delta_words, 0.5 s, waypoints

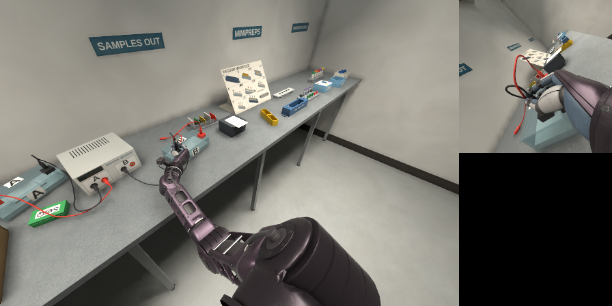R -235 438 560, -59 -1 81, 81 -1 59, 2, tips 21 34 104, 24 46 106, 2 50 106, -9 36 47, -18 35 43. Base. Head -50 40. Camera 543, 0 65 76, 100 0 0

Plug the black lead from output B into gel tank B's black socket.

R down 9 near 5 tipnear 1 close 2t496522489i492486494m502485492r500500500l501499501 B500500500
